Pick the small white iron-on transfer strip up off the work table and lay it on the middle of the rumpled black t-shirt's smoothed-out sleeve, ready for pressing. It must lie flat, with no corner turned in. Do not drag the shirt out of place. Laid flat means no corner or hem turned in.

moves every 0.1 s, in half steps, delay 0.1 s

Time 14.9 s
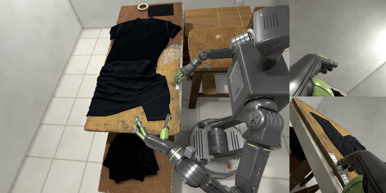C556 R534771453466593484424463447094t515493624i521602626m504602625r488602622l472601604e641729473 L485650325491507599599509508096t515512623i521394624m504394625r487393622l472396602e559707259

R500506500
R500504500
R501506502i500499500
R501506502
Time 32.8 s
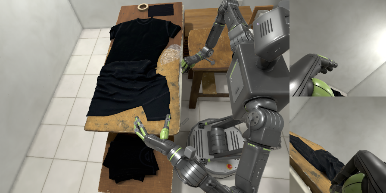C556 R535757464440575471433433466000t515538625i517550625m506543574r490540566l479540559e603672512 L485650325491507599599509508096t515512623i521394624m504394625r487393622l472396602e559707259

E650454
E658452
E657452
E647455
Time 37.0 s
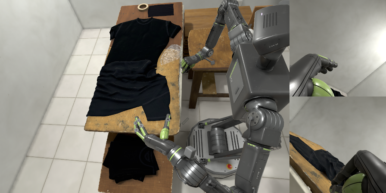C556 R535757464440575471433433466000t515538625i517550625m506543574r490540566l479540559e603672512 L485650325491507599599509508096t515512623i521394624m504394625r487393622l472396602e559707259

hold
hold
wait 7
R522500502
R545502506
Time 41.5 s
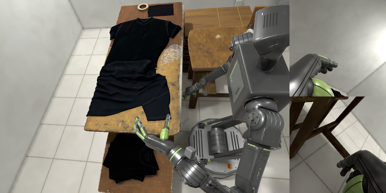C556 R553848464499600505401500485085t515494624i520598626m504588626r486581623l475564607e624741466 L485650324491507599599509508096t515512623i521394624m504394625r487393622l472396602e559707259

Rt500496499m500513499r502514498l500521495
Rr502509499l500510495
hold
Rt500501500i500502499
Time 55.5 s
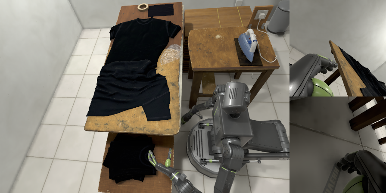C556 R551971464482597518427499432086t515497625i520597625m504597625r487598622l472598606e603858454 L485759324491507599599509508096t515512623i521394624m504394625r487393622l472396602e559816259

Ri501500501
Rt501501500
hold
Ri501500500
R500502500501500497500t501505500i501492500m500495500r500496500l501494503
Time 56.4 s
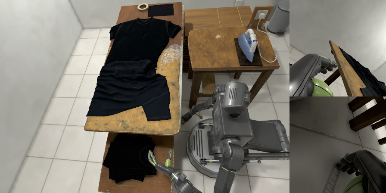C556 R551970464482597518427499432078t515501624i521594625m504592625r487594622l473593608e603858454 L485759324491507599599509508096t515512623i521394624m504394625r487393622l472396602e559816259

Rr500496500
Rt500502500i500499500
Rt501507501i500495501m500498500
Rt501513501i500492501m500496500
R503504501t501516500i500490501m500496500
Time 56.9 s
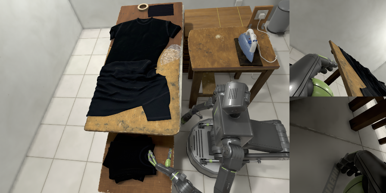C556 R551970464482597518427499432071t514505625i521594625m504587625r488589622l473589609e603858454 L485759324491507599599509508096t515512623i521394624m504394625r487393622l472396602e559816259

hold
R503502501t502513499i500490500
Rt502504500m500501500
Rt501490500i501498500m500503500
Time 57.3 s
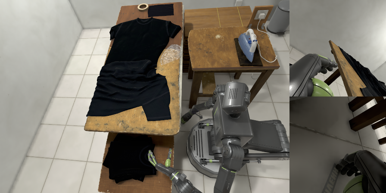C556 R551970464482597518427499432054t515517624i520588625m504585625r488589622l473589609e604858454 L485759324491507599599509508096t515512623i521394624m504394625r487393622l472396602e559816259

hold
Rt500490500
hold
Rt500498500i500501500m500501500
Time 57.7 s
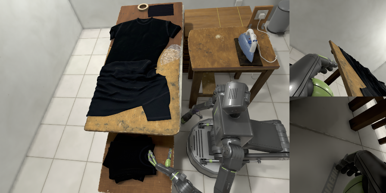C556 R551970464482597518427499432066t515507624i521588625m504587625r488589622l473589609e604858454 L485759324491507599599509508096t515512623i521394624m504394625r487393622l472396602e559816259

hold
R500500500500500500500
Ri501500500
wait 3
R500496500t500493500i500508500m500507500r500507500l499507497
R500494500i500509500
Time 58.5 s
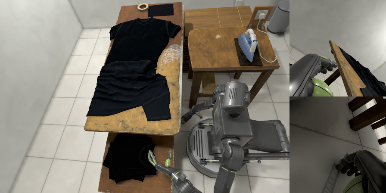C556 R551970464482597518427499432068t515506624i521588625m504588625r488589622l473590609e604858454 L485759324491507599599509508096t515512623i521394624m504394625r487393622l472396602e559816259

R504494500t500494500i500506500
R507498502498498501500
Ri500499500
R501502502
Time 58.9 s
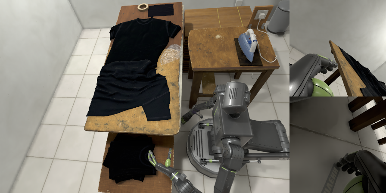C556 R552969464481597518427499432082t515499625i521596625m504595625r487596622l473593608e606858454 L485759324491507599599509508096t515512623i521394624m504394625r487393622l472396602e559816259

R500504500
R499508498
R499508498
R500506500
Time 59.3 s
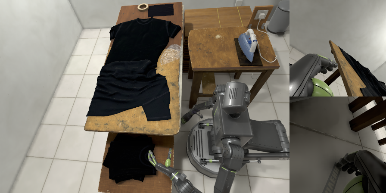C556 R552970464481597518427498431082t515498625i521595625m504595625r487596622l473593608e604858454 L485759324491507599599509508096t515512623i521394624m504394625r487393622l472396602e559816259

hold
hold
R503504501t500506500i500495500m500495500r500496500l500497501
R503502501t500505500
Rt500506500m500495500r500496500
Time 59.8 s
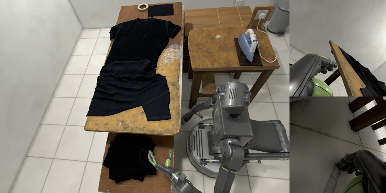C556 R552970464481597518427498431083t515497624i521595625m504594625r487595622l473592608e603858454 L485759324491507599599509508096t515512623i521394624m504394625r487393622l472396602e559816259

Rt501507500i500493500m500496500r500496500
Rt501507500r500496500
Rt501510501i500494501r500494500l499500500
Rt501519501i500490501m500495500r500499500l499502500
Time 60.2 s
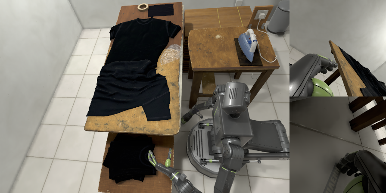C556 R552970464481597518427498431075t514500624i521592625m504588625r488590622l474587610e603858454 L485759324491507599599509508096t515512623i521394624m504394625r487393622l472396602e559816259

Rt502525500i500487501m500494500l499503499
Rt502522499
Rt502515499m500499500
Rt502501500i500496500m500502500
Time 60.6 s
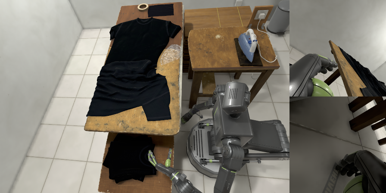C556 R552970464481597518427498431053t514516625i521586626m504583625r488588622l472589609e603858454 L485759324491507599599509508096t515512623i521394624m504394625r487393622l472396602e559816259

R506504500t501493501i500498500m500503500
R507504497t501491501i500499500m500503500
R511504496t501490501i501501500
R512504493t501490501m500502500
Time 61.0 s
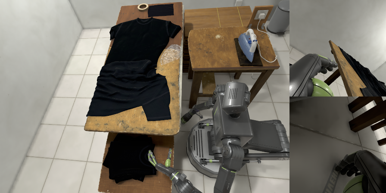C556 R552970464481596518427498431051t514519624i520584626m504585625r488588622l472590609e604858453 L485759324491507599599509508096t515512623i521394624m504394625r487393622l472396602e559816259

R512504493t502491500i501502500
R510504494
R509504496t502494500
hold
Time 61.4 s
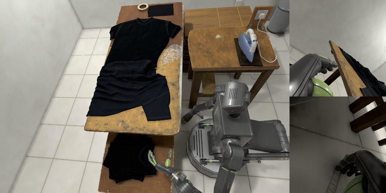C556 R553970463481596518427498431059t513512624i520586626m504587625r488588622l472590609e605858453 L485759324491507599599509508096t515512623i521394624m504394625r487393622l472396602e559816259

Rt502496500i501501500m500501500
hold
R506502498t502496500
R502496499t502492501i501505501m500505501r500504500l500504499
R498490501t501485500i501513500m500513500r500510500l500510496
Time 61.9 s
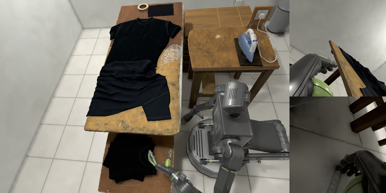C556 R553970463481597518427498431066t515507625i521588626m504588626r487589622l472591609e607858453 L485759324491507599599509508096t515512623i521394624m504394625r487393622l472396602e559816259

R495488504t500481499i500514500m500517500r500516500l500512494
R496492506i500511498m500514499r500511500l500510495
R497496508i500508498r500508500l500506497
R494498507r500504500
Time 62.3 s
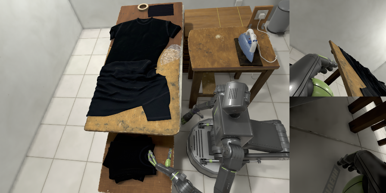C556 R553968464481597518427498431096t515489623i521602625m504605625r487603622l473601604e609858454 L485759324491507599599509508096t515512623i521394624m504394625r487393622l472396602e559816259

R497500503
hold
R500502500
R500504500
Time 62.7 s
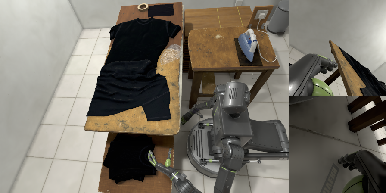C556 R552968464481597518427498431096t515488623i521606624m504606625r487607622l472604602e608858454 L485759324491507599599509508096t515512623i521394624m504394625r487393622l472396602e559816259

hold
hold
R500502500
R500506500
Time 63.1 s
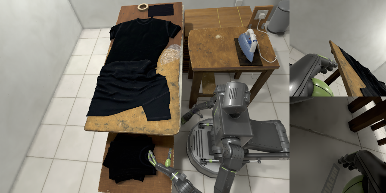C556 R552969464481597518427498431096t515488623i521606624m504606625r487607622l472604602e607858454 L485759324491507599599509508096t515512623i521394624m504394625r487393622l472396602e559816259

R500506500
R500506500
R500506500
R498506501
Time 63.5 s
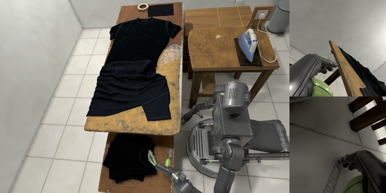C556 R552970464481597518427498431096t515488623i521606624m504606625r487607622l472604602e604858454 L485759324491507599599509508096t515512623i521394624m504394625r487393622l472396602e559816259

R500504500
hold
Rt501499500
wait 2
R500502500
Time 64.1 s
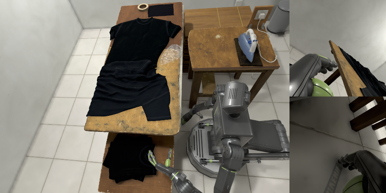C556 R552971464481597518427498431096t515487623i521606624m504606625r487607622l472604602e602858454 L485759324491507599599509508096t515512623i521394624m504394625r487393622l472396602e559816259

R500504500501502497500
hold
hold
Rt501506501i500491501m500494500r500495500l500497502
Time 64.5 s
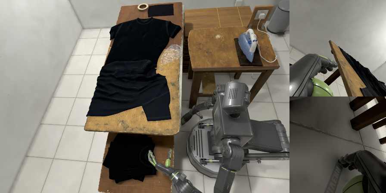C556 R552971464482597518427499432096t515487623i521607624m504606625r487607622l472604602e602858454 L485759324491507599599509508096t515512623i521394624m504394625r487393622l472396602e559816259

hold
Rt500507501
Rt500505502i500494502m500499500r500495499l500496502
Rt500509503i500491503m500498501r500492500l500494503
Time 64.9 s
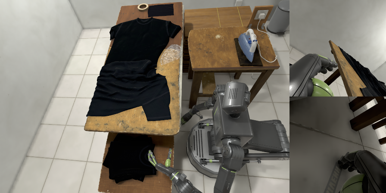C556 R552971464482597518427499432095t515492623i521603624m504601625r487602622l472601604e602858454 L485759324491507599599509508096t515512623i521394624m504394625r487393622l472396602e559816259

Rt500514504i500488503m500497501
Rt501516503i500487503m500496501
Rm500497500r500499500
R503504501
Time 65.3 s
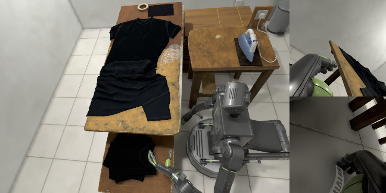C556 R552971464482597518427499432086t514498626i521600625m504598626r487594622l472596607e603858454 L485759324491507599599509508096t515512623i521394624m504394625r487393622l472396602e559816259

hold
R503504501t502512501i500490501
hold
hold
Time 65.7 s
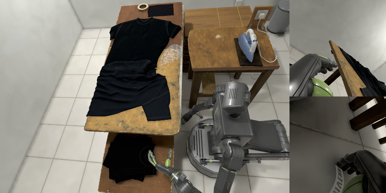C556 R552971464482597518427499432084t514499626i521598625m504596626r487594622l472595607e603858454 L485759324491507599599509508096t515512623i521394624m504394625r487393622l472396602e559816259

Rt502512501i500491501m500499500r500498500l500499501
Rt502510501
Rt502508501i500492501
Rt502506501i500494501l500499500
hold
R503502501t502511501i500491501m500499500
R503500501t502512501
Rt502512501i500491501r500499500
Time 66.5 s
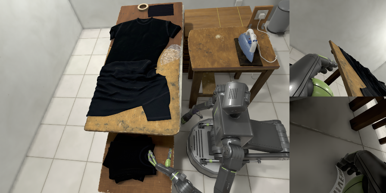C556 R552970464482597518427499432079t514501626i520595625m504595626r488593622l472593607e604858454 L485759324491507599599509508096t515512623i521394624m504394625r487393622l472396602e559816259

Rt501510500i500493501m500498500r500498500l500499501
R502502499
hold
R502502499t502507500i501493500m500498500r500498500l500498501
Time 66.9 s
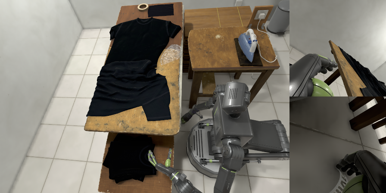C556 R552970464482597518427500432069t514508626i520591626m504593626r488591622l472593608e604858454 L485759324491507599599509508096t515512623i521394624m504394625r487393622l472396602e559816259

Rm500497500r500497500l500498501
Rt502506500i501493500l500498501
R502502499t502507499i500494500m500497499r500497500l501497501
Ri500494500m500497499
Rt501507499i500492500m500496500r500496500l500496500
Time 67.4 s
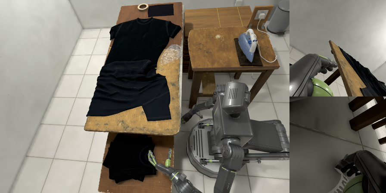C556 R552970464482597518427499432061t514512626i521587626m504590626r488588622l472590609e605858454 L485759324491507599599509508096t515512623i521394624m504394625r487393622l472396602e559816259

R503502501502500499500t501506499i500491499m500494500r500492500l500493500
Rt500503499m500494500r500492500l500492499
R503502501i501493499m500494499r500492500l500493500
Ri501494500m500495500r500493500l500494500
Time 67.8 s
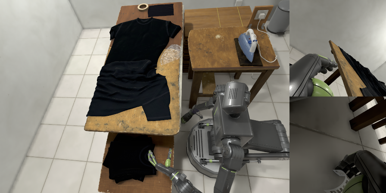C556 R552970464482597519427500432048t515520624i520581625m504584625r488580622l473582609e605858453 L485759324491507599599509508096t515512623i521394624m504394625r487393622l472396602e559816259

Rt500499500
Rt500499500i500496500r500498500
Rt500497500i500498500r500502500l500502500
Rt500496500i501500500r500505500l500505500
R503500501t500496500i500501500r500505500l500506500
